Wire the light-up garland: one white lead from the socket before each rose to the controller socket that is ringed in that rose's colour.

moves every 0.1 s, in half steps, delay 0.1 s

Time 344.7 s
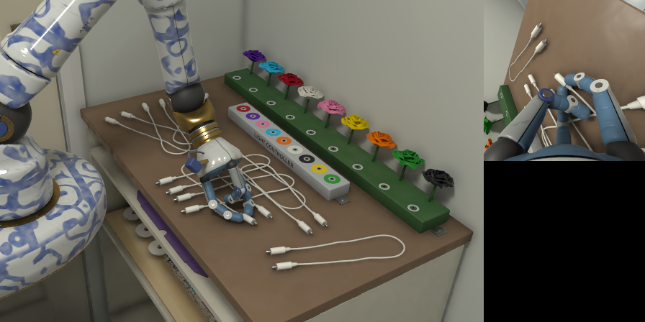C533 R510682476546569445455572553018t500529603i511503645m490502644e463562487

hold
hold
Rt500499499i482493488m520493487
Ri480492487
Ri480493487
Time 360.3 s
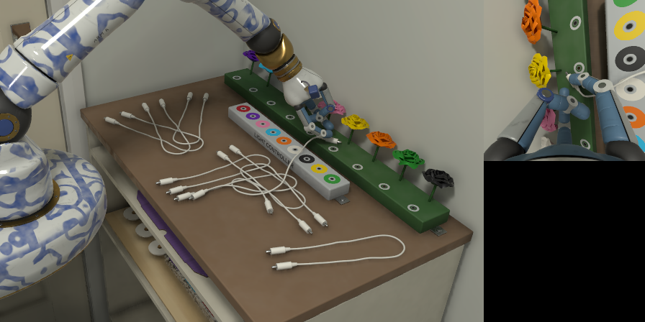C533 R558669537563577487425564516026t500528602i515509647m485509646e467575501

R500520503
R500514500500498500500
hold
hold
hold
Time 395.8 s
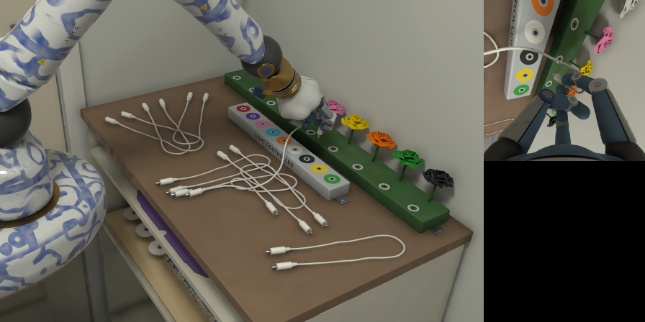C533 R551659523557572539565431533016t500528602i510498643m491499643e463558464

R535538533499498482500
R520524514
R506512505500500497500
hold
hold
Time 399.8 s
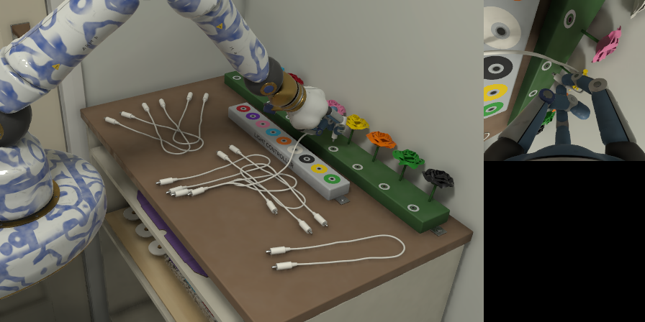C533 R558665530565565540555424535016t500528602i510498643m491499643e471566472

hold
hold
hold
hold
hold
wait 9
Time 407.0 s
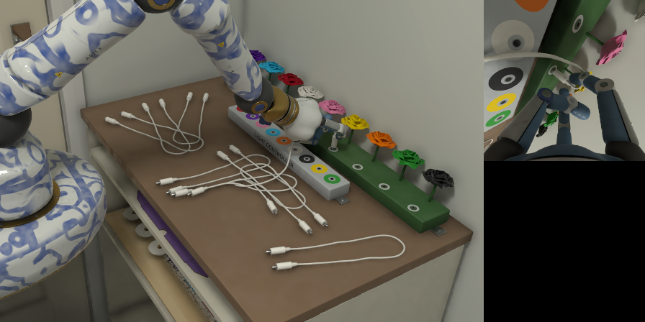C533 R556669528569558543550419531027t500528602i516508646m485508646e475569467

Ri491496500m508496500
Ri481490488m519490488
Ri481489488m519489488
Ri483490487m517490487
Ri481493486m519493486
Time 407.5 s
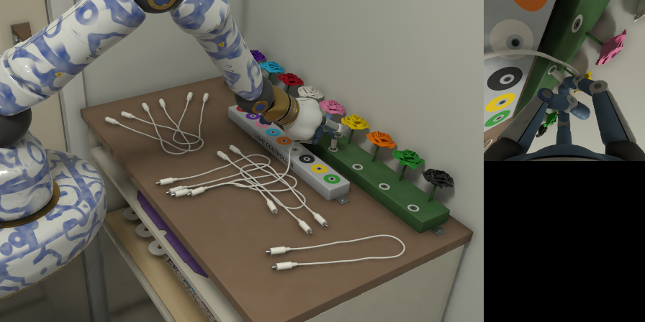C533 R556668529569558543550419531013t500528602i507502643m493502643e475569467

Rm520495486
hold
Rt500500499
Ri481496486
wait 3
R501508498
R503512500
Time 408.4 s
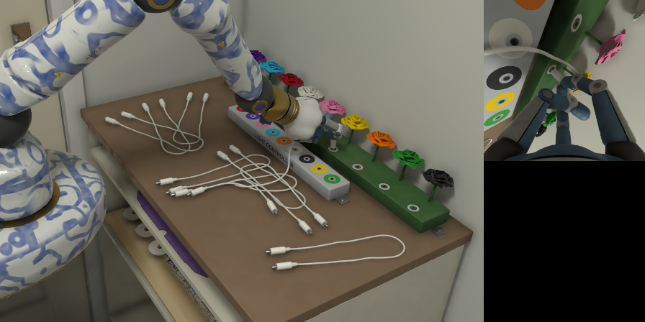C533 R556668529569558543549419531013t500528601i507500642m493500642e474569467

R503516500
R502518501
R502520501
R502522501
R500524500
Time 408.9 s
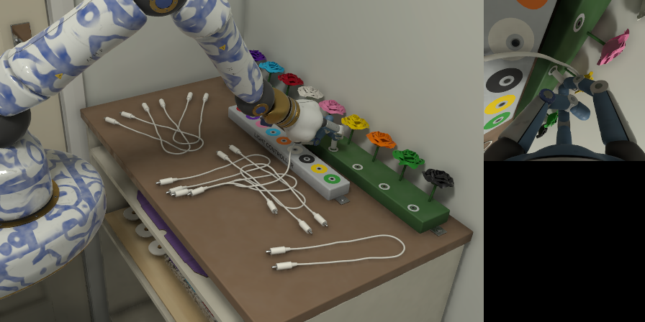C533 R557670529569558543549418530013t500528601i507504642m493503642e476570467

R497526500
hold
Rt500500501
hold
hold
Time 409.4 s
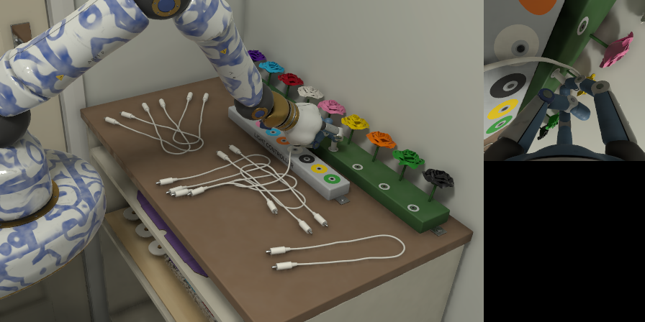C533 R557671529570557543549418530015t500528602i507506642m493505643e477571467

Ri509505499m490506500
Rm491505499
Rt500500499i510504498m490504498
Ri510504498m489505500
Ri504501502m496502503
Ri498498504m502499504
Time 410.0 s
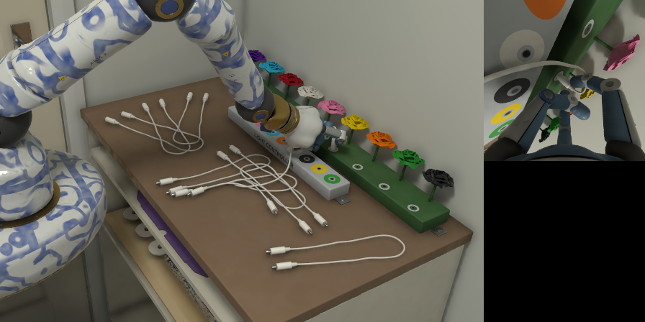C533 R557673529569558543550419531027t500528602i515510640m485510641e477572467

Rt500500501i494496503m505496503
R500500500i496497503m503497502
Ri500499504
Rm501500501
Ri501500503
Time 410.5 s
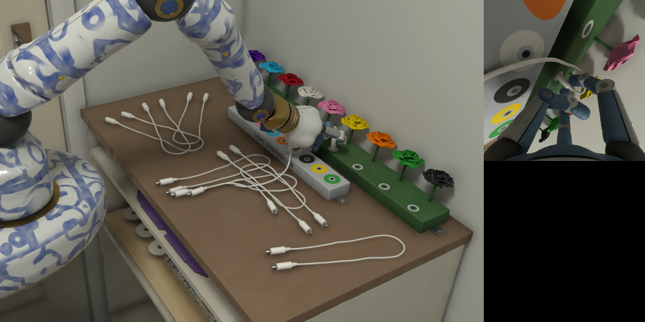C533 R557673529569559543550419531026t500529602i514509644m484509645e477572467

Ri500500501
R500498500
R495492496i500500499
R489484494
R485474490
R482468488497500500500
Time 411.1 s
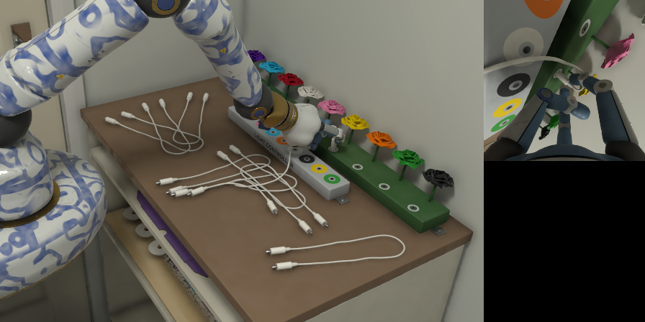C533 R556672528569559543550419531026t500528602i515509647m485509646e476571467

R475462483490498500500
R468458479477494500500
R459462472453488501500
R452468467433482503500
R456476469429478505500
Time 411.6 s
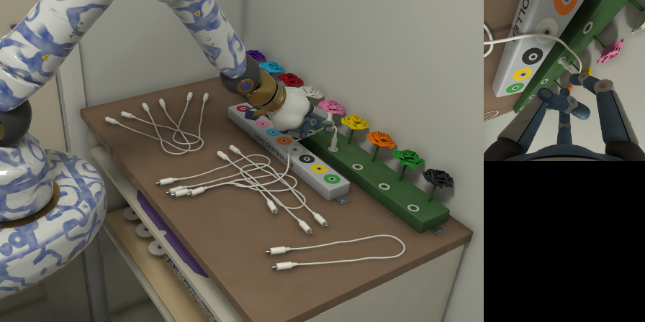C533 R547662521566568532547429552026t500529602i515509646m485509646e463558472

R461482471434478506500
R463490473434478508500
R463494473429474512500
R464496471423472515500
R464498468422470520500e447540594
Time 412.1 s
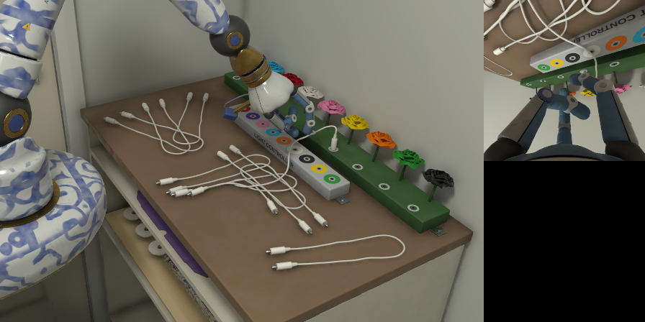C533 R537659514557582504536471589026t500528602i515509646m485509646e441555500

R464502468424470524500
R464508468427470526500
R466516465428470532500
R466522465430470536500
R469536459433470538500
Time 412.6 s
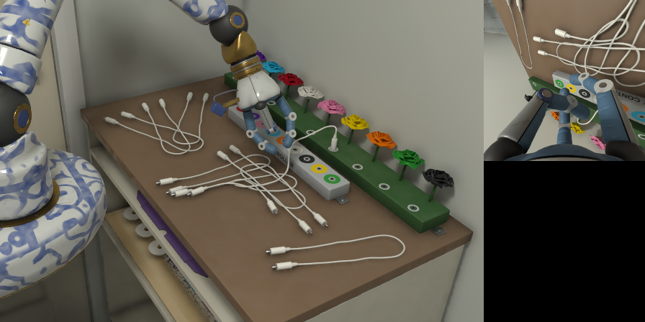C533 R527661504542583464507537593026t500528602i515509646m485509646e433564517

R474556453437474539500
R482562455450480534500
R494558467471490520500
R501540480490496510500
R502518491
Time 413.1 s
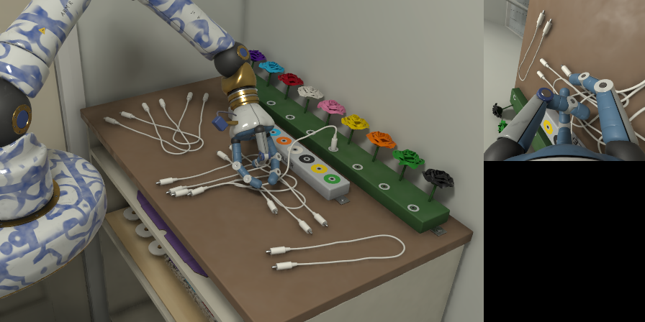C533 R521675493529569434473572564026t500529602i515509646m485509646e439579527

R500504497500500500500
Re493504505
hold
hold
hold
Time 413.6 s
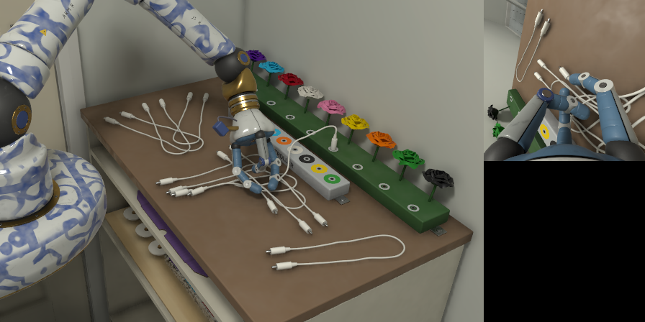C533 R521676492529569434472572563026t500529602i515509646m485509646e440581528

R505498491500502500500
R511498480500504500500
R514502473501504498500
R515508471501504498500
R513516474500504500500
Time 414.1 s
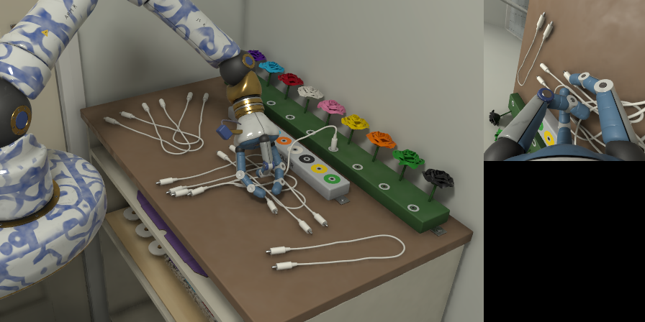C533 R523676488527569433474572564026t500528602i515509646m485509646e442581527

R511524480502504501500
R506524489
R503518497
R499508504
R497504507
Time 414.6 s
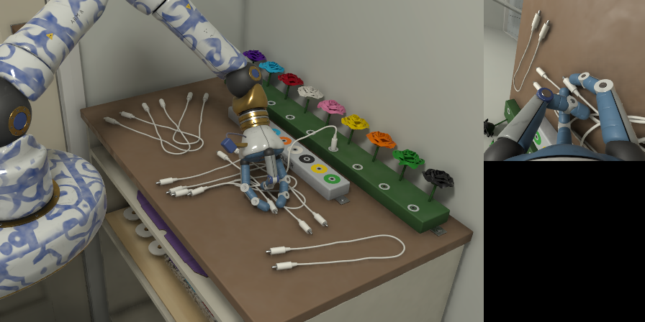C533 R525681484525570433476572565025t500528602i515509646m486508646e447584526

R495502509
R495502509
R497504507i500501501
R499506504
Ri500502502
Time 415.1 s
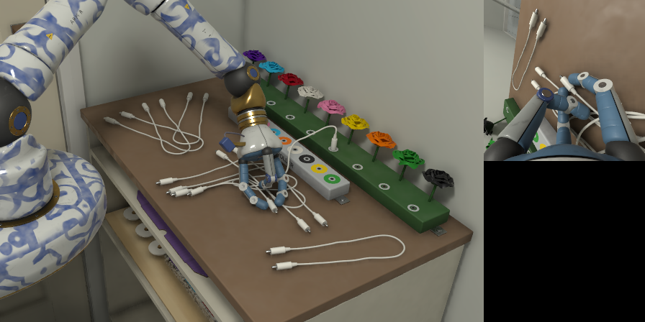C533 R524681486526570433476572565024t500529602i515507646m486505645e446585527

Ri500505502
Ri500508502
Ri501510501
R500502500i501512501
R500496500i501514501
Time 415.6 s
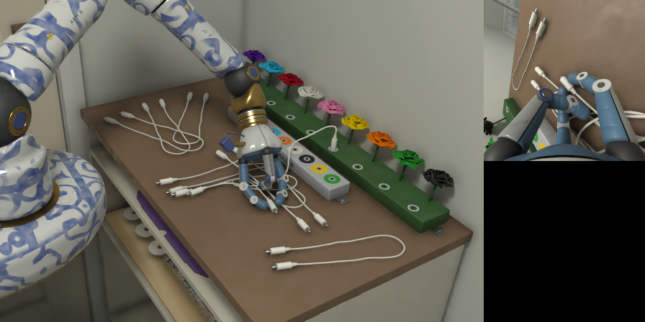C533 R524681486525570433476572565024t500528602i515507646m486505645e446585527

R499488502i501515501
R495490503i502513501
R493498505i504507502m499501501
R495508503i505498502
R499516502i507491503
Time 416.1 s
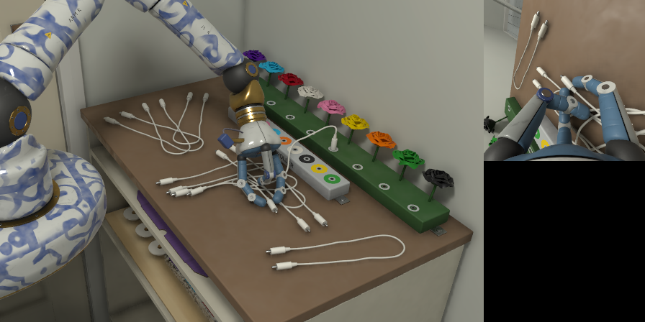C533 R523680487526570433476572565028t500528602i514515646m485509646e445583527

R501514498i508488503
R500508497i508489502
Ri503495501
Ri496503499
Ri489505498m511497498
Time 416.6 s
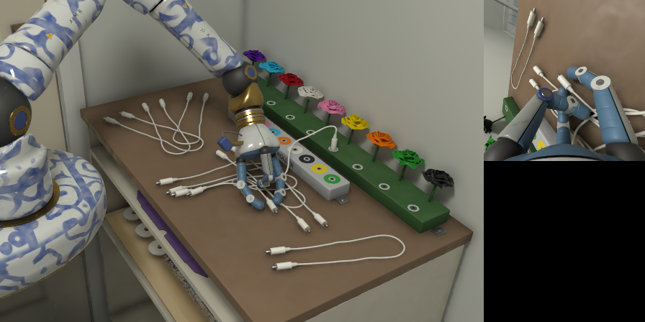C533 R523682487526570433476571566028t500529602i522500648m485505646e445584527

Ri477496489m519492490
Ri477495488
Ri477496487m520493486
Ri475500487m522498486
Ri474503486
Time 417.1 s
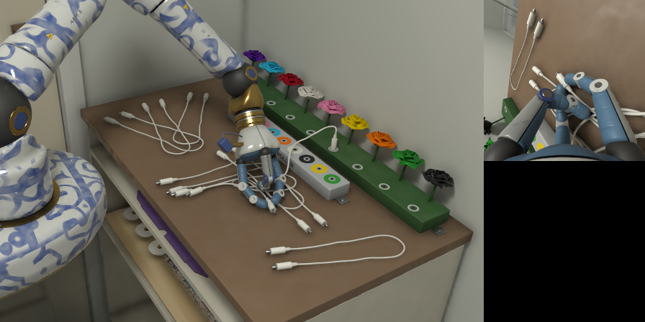C533 R523682487526570433476572565017t500528602i512503645m491498642e446585527

Rt500500499i475500486
Ri476498486m523502488
Ri478495487m520506491
hold
hold
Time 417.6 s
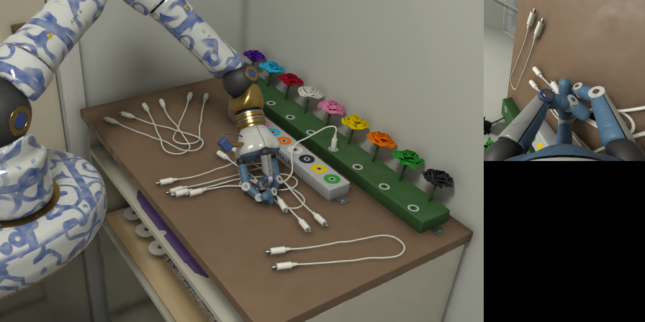C533 R523682487525570433475572565017t500528601i495509639m510495631e446585527

Rt500500501
Ri514496507m491504509
Ri520499508m481510514
hold
Ri516502503m483511510
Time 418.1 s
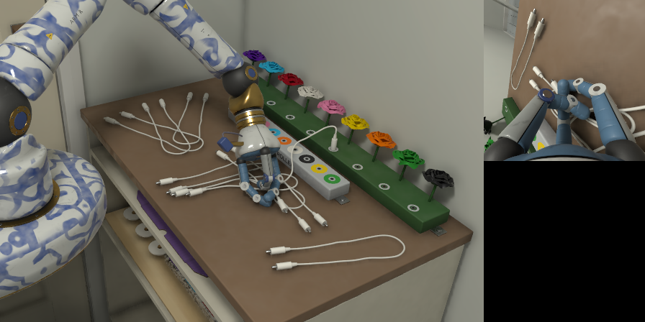C533 R523682487526570433476572565012t500528602i505507644m501496638e446585527

Rt500500499i518503503m485512507
Ri517505503m484512506
Ri516509503m483513505
Ri507512504m483514505
Ri497513504m484515505
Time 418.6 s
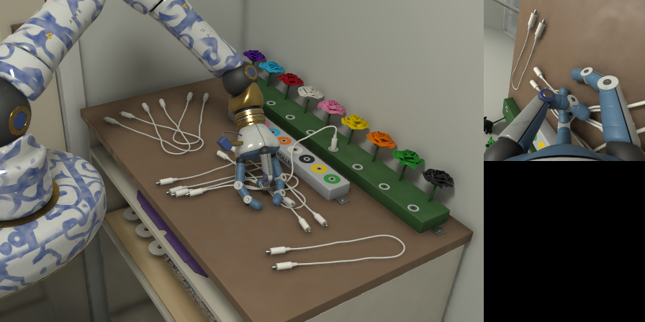C533 R523681487526570433476572565031t500528601i524507647m485508646e445584527

Rt500500501i491513503m487515505
R503508500500500500500m491514505
R504510501m496512504
Rm501511503
hold
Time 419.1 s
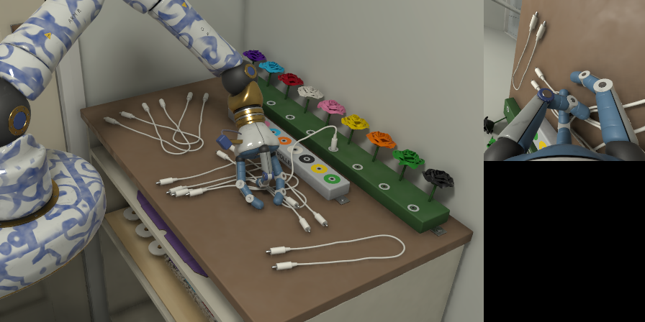C533 R523681487525569433476572565031t500529602i518509649m481510648e445584527

hold
hold
R501500498
R502488501
R500482510m504497497
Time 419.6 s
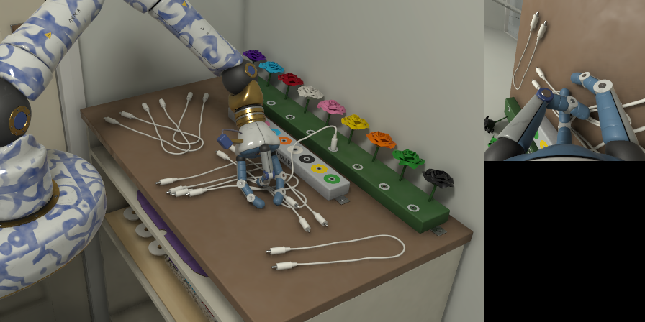C533 R523680487526569433476572565030t500529602i517511649m482511649e445584527

R498478519i499507501m503491495
R497482523i498504500m504490495
R497488523m501498499e489502507
R497496516i499501500m499501501
hold
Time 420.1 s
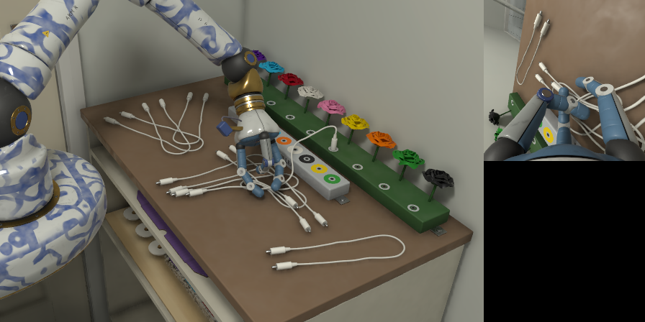C533 R523676492526570433476572565031t500529602i514523650m486507645e443582527

Rm499501501
R500500500i503496499
Ri501486497
hold
hold
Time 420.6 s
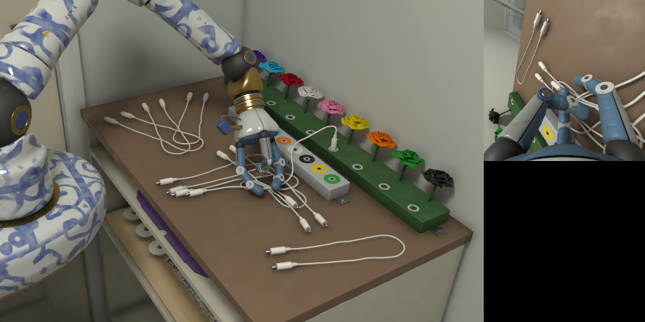C533 R523676492526570433476572565028t500529602i515514648m485508647e442582527

hold
hold
hold
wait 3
R507490503500496500500
R518484507500490500500
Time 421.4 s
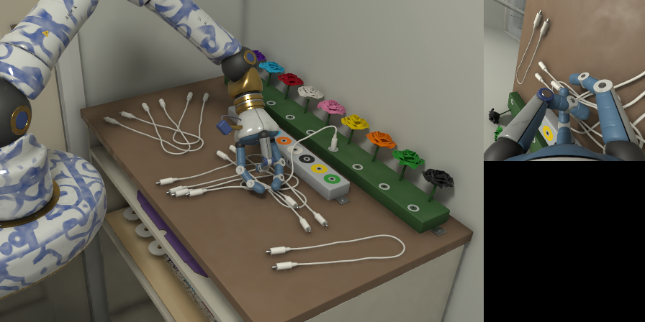C533 R523676492526570433475572565026t500529602i515509647m485508647e442582527

R532486511500482500500
R541494513500476500500
R534506509500482500500
R519514502500490500500
R508512499
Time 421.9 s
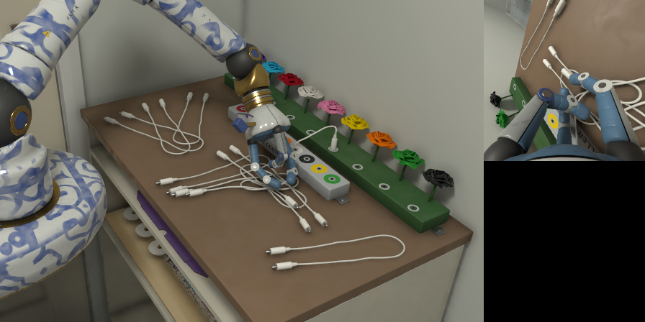C533 R531674495535570437466572561026t500528602i515509647m485508647e444581526

R503506497498498499500
hold
R500500500
hold
R505500491502498501500
